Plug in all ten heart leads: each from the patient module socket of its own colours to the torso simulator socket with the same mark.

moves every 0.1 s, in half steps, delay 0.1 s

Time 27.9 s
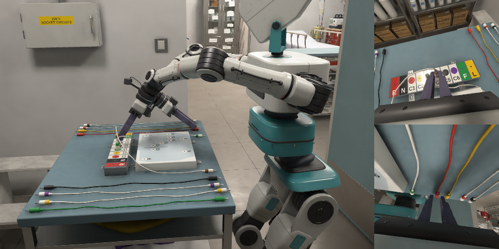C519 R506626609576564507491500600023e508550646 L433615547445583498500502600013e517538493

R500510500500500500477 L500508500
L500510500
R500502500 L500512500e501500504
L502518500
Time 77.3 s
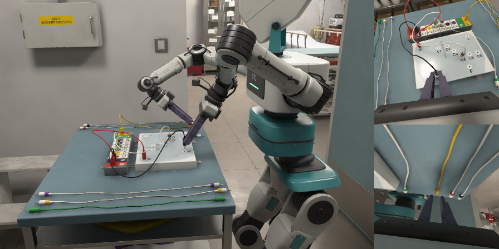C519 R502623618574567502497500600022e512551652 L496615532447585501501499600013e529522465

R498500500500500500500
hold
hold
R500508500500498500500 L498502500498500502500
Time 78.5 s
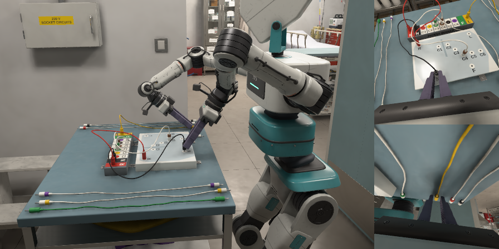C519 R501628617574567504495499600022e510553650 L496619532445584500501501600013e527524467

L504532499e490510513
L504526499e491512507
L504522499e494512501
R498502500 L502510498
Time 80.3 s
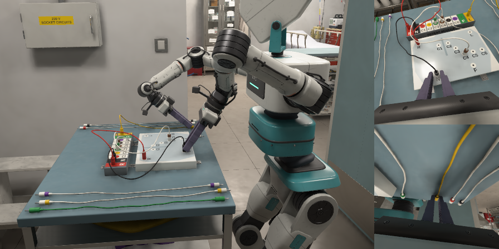C519 R501627617574567504495499600013e511552651 L496619531446584500501500600023e528523467

R501430494506478523500e519438509 L518422501499502504500
R499416492512464540500e527414506 L523402497499506506500
R496416487516458553500 L529394480487514504500
R491422482514460563500 L533402457472520498500
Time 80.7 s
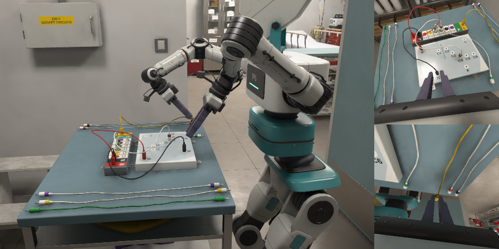C519 R501611616554581522477490597013e517536653 L500601531444583501504502600023e539512461

R485428477508464568500 L530440424461514480500
R478432470499468569500 L525482395456502461500e524494475
R467438463493474570500 L519512390458490445500
R458442457487480571500e549468524 L516528395466482432500
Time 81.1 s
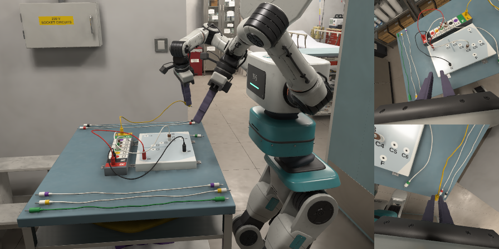C519 R497595610497594533463468588013e528523658 L507590512461590480515528595023e545510454

R442448444477486569500e541482523 L513536403479476426500
R429454434469492566500e524496518 L512536409491470426500
R418472426465498553500e501508508 L515540419503468428500
R413490422461502540500e482516497 L517546430515466429500
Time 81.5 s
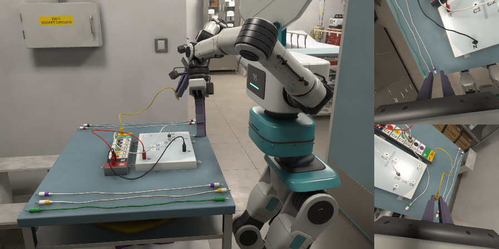C519 R483584597447584514474468591012e533521661 L510597492519593468514530594023e537523451

R411518423461504528500e467524491 L519554442525466433500
R414542430462504520500 L519560456530468440500
R426570440468504509500 L521572471526474453500
R443594453474504500500 L523580483519480469500
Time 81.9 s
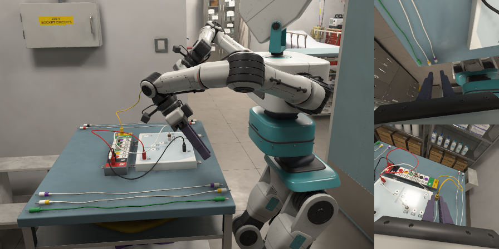C519 R464590581432573494481490598012e523528656 L514610480567575496499506600023e531543445

R458600469485502496500 L521568493509490483500
R475594482495502495500 L514548498
R485574490 L506524501
R493552495500500498500e482516483
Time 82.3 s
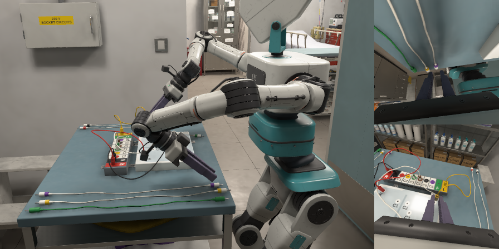C519 R456610574434574488483500599012e515538651 L518623479575566505493500600023e530551443

R496526499e493504493 L500502500
Re498502498
hold
hold
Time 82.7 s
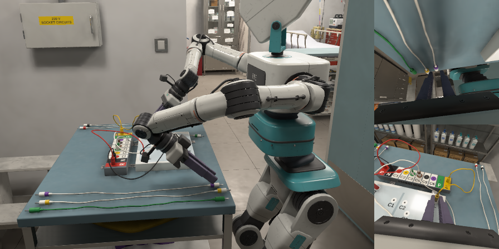C519 R455614573434574488483500598012e514538650 L518623479574567505493500600023e530551443

hold
hold
hold
hold
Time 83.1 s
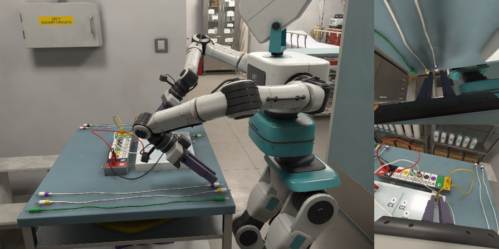C519 R455614574434574488483500599012e514538650 L518623479574567505493500600023e530551443

R502502500502500500500 L500508502500498500500e500496502
R504502501504500503500 L502516502
R502506500504500503500 L502520502502498500500
R500510500 L500520500
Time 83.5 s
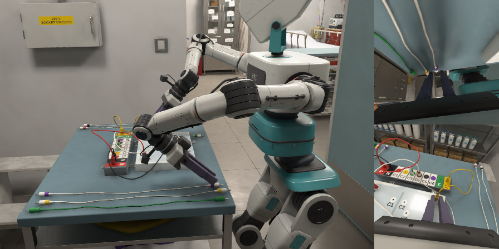C519 R456615574433574490483498598012e513538649 L518626479574567506492500600023e530552443

R500512500 L498514500
R500512500 L500508500500500502477
R502518500 L500504500
R504526501
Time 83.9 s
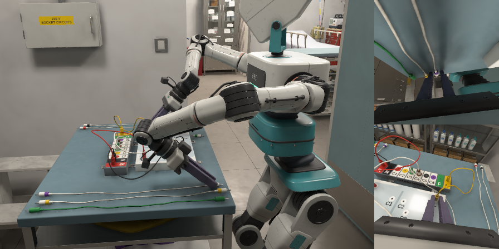C519 R456616573433573490483498599012e512540649 L518628479574567507491500600023e530553443

R504532501
R506534503
R506532503
hold
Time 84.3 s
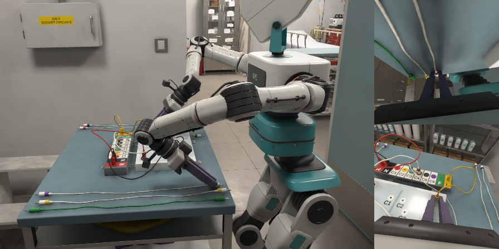C519 R456619573431571490483498599013e512542649 L518628479574567507491500600013e530553443

R504510503
R502498502
R500496500
hold
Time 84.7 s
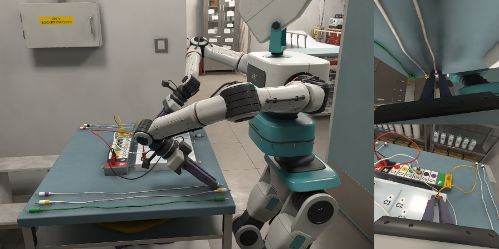C519 R456619573433574490483498598012e512541649 L518628479574567507491500600013e530553443

R500496500
hold
hold
hold
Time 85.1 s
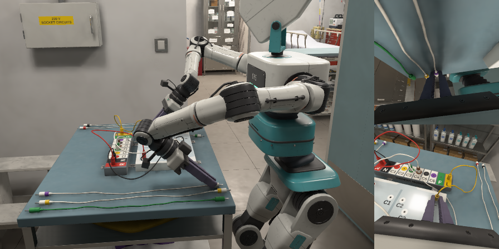C519 R456619573433574490483498598012e512541649 L518628479574567507491500600013e530553443

hold
hold
hold
hold
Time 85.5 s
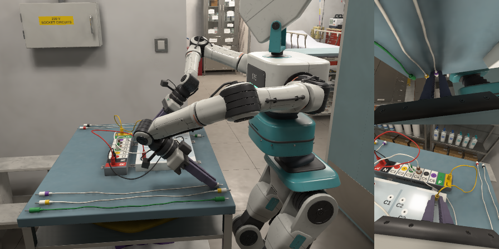C519 R456619573434574490483498598012e512541649 L518628479574567507491500600013e530553443

hold
R500498500500500502510
R500500500
hold
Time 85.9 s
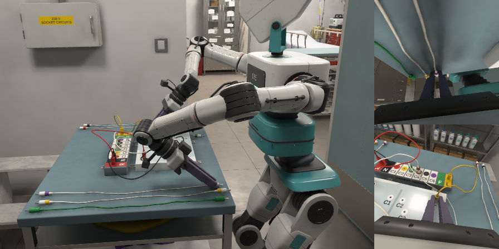C519 R456619573433574490483498598012e512541649 L518628479574567507491500600013e530553443

hold
hold
R504498503 L500496500
R510476502 L500476500500504502500
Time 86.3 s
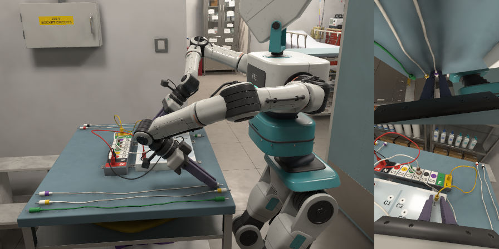C519 R456619573433573490483498598022e512541649 L518628479574567507491500600013e530553443

R516446502 L500450502497510508500
R524416504502498502500 L498426512492526525500
R535398508504498503500 L496412524485540542500e523406508
R554394517513498496500 L492414537481546554500e528398516
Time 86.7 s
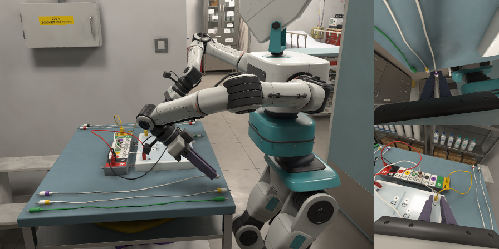C519 R460605574432573490482497598022e518533653 L518616481564577494505504600013e534539443

R571402527525498486500 L486424550484546560500e529408525
R593434541533498471500e538434490 L480436564490542565500e528418527
R609470554538498453503e528450488 L474444577498540566500e528428529
R612500562536502437500e509474483 L467452594508534568500e526440526
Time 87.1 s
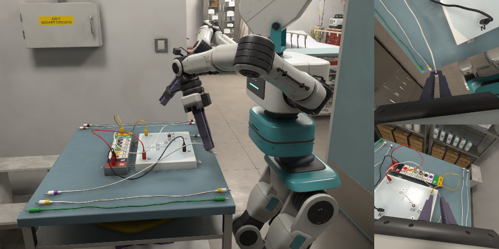C519 R478587582444583504478481596022e527520653 L514600493514594470532525592013e540520449

R608518559532506424500e489494478 L459456605516528567500e524452526
R594528549525510419500e471512475 L455460608523522560500e516464525
R577534540517514416500e459530477 L454468612530516551500e504476527
R560542532509520416500e452546480 L452478614532510539500e489486533
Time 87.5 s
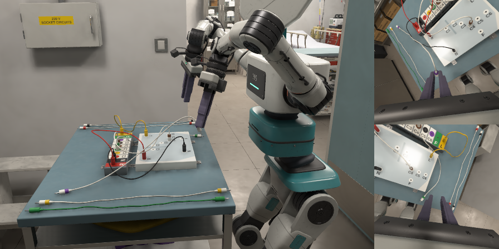C519 R500591594497597524470476592025e522522649 L505590516462591484536531588013e543511456

R545550523502528419500e452562486 L450490614532506531500e477496543
R530556515494534422500e455578493 L446504615533504523500e466506551
R517558509489534429500e460582496 L446512615532502517500
R507556505492528450500 L446520613530502515500
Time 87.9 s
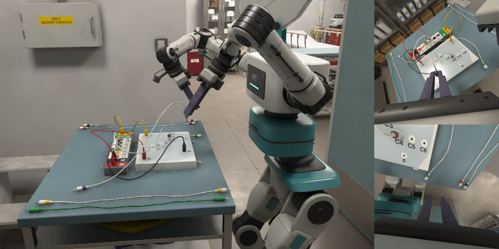C519 R509602598559580516481494598025e512538647 L494589542442581506534518592013e536511468

R504550501496518471500 L446530611528502513500
R502528500500508488500 L449546605525502506500
R500510500 L453562596518500503500
L462578573510500500500
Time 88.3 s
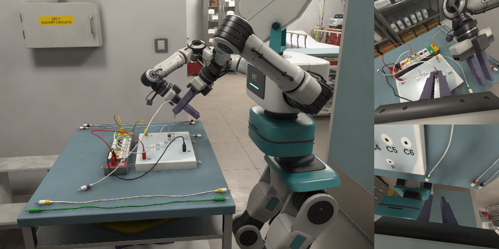C519 R509610598575566506492500600025e509545646 L484597566437575521535502594013e525520484

L472584550
L482570527500498498500
L490550513
L493526503
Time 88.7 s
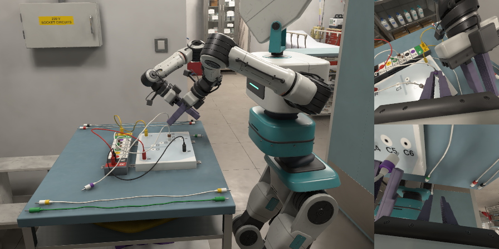C519 R509611598574567506492499600025e509545646 L479612577437575523534500594013e520530494

L496510497
hold
hold
hold
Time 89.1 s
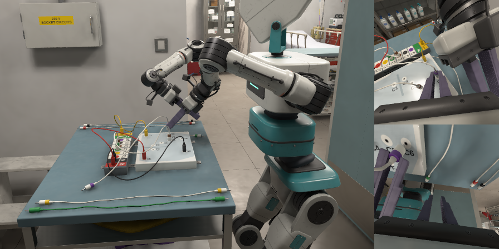C519 R509610598574567506492499600025e509545646 L478614577437575523534500594013e520531494

L500504500502500502500
L502508500
L502510500
L500510500
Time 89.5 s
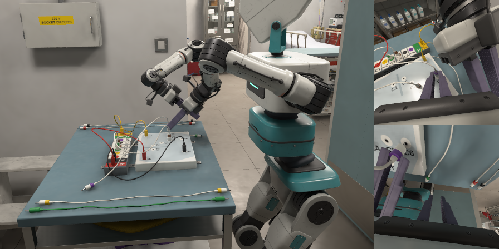C519 R509610598574567506492499600025e509545646 L479615577437574523534499594013e519532494

L500510500
L500512500
L500520500
L502526498500500500500
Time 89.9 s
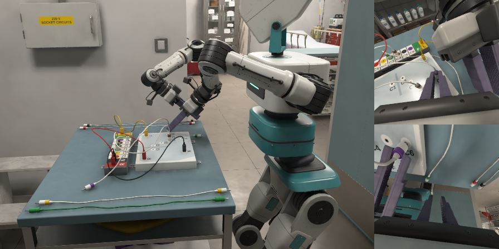C519 R509610598574567506492499600025e509545646 L479617577436573524534499594013e519533494

L502530498
L504534499
L504530499
L504524499
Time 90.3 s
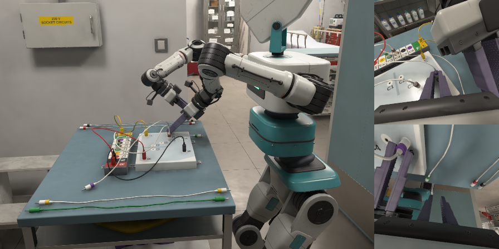C519 R510610598574567506492499600025e509545646 L479619577434571524534499594013e518535495

L502512498e502496502
L500502500e504488501
L500500500
hold
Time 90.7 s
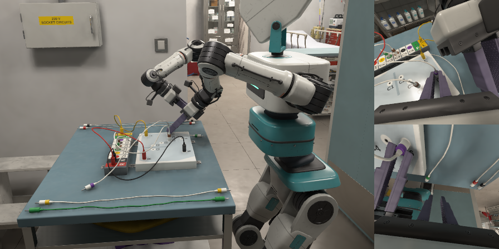C519 R509611598574567506492499600025e509545646 L479619577436573524534500594013e519533495

L500498500
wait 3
L500500500500500500510
hold
L500502500
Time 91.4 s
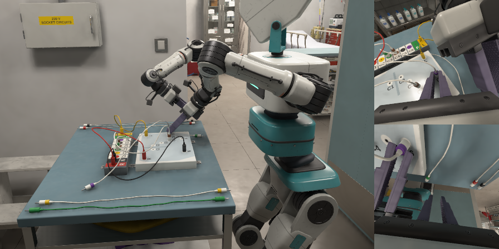C519 R509610598574567506492499600025e509545646 L479619577436574523534499594013e519533495

hold
hold
L500496498
L507476497
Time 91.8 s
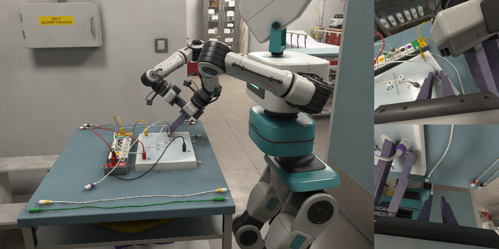C519 R509610598574567506492499600025e509545646 L479620577436574523534499594023e519533495

L513452494
L523424483502500500500
L529404472508498503500
L522394461526486504500
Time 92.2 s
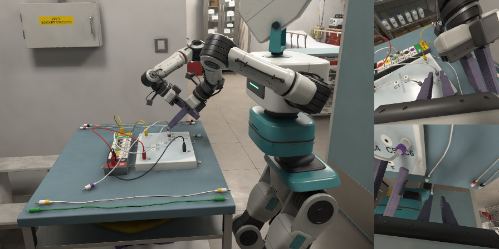C519 R509610598574567506492499600025e509545646 L482606574436573525534498594023e523524488

L511396453544472501500
L489420444551456496500
L467448436554444490503
L454476432553438486500e505524444
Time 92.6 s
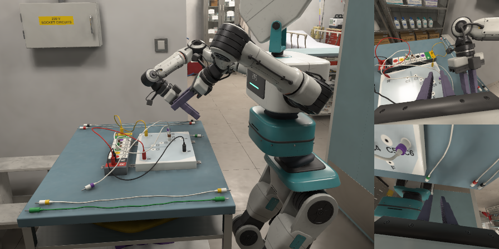C519 R509610598574567506492499600025e509545646 L483587563429564529509467594023e527522469

R500500498 L448492429551438486500e501530454
R499508484 L446500431551438488500e498534459
R497520469498500500500 L444502431551436488500e498536463
R500536462 L445504427552436490500e499536465
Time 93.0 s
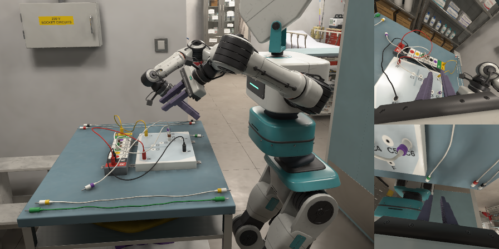C519 R509612596574567506492500600025e508546643 L471585547424562519464435567026e527530459

R504548464 L447504425552436492500
R506546477 L447504423552438494500
R505538493 L447504423553438498500
R504520499 L449504425553438500500
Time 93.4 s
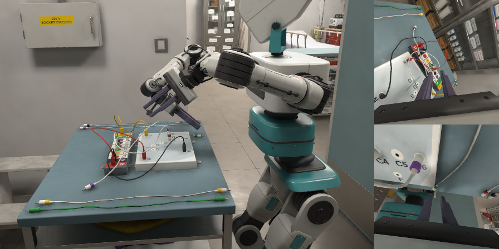C519 R510621590575566506492500600025e505551639 L459586530421561507439421512026e528538452

R502506500 L449504425553438500500
L447502425552438504500
L447504425554438506500e502528486
L449506425553438508500
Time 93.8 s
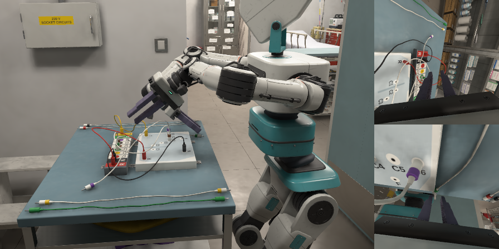C519 R510623590574567506492500600025e505551640 L448587514421560493449428452026e528546447

L449508425551438510500
L449516425551438512500
L451524427550438514500
L454538432550438516500
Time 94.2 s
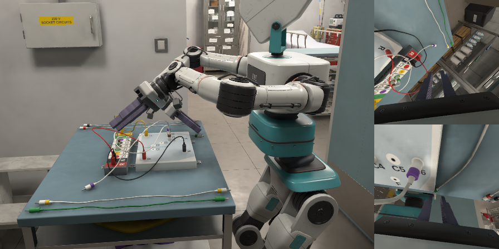C519 R510623590574567506492500600025e505551640 L436589497423560479488454412026e527554446

L455552438550438516500
L458570447548438516500
L462586456543442513500
L466596468527458508500
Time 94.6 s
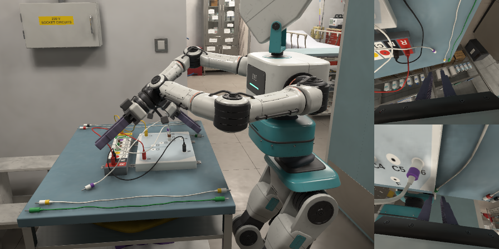C519 R510623590574567506492500600025e505551640 L427603483429562466536491407026e524566451

L473592480512476502500e485540534
L482574487504488501500e490528525
R500500500 L487550494e496522514
L494526499e499510504
